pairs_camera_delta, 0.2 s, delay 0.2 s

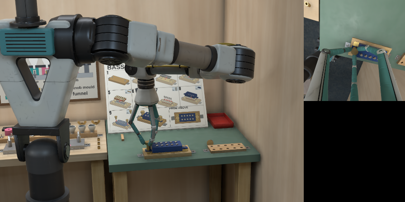R -14 147 1692, 3 96 27, 99 1 -14, 20, tips 0 -16 199, 15 8 199, -14 8 198. Base. Camera 653, -3 -96 -27

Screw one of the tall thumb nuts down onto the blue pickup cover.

position x=+0 y=-1 z=+0 rotation rx=+0.1 ry=+1.1 rz=+0.3 grip=+1 thumb thumb_x=+0 thumb_y=-1 thumb_z=+0 index index_x=+1 index_y=+0 index_z=+0 middle middle_x=-1 middle_y=+0 middle_z=+0 | base forward=+0 left=+0 turn_left=+0.0
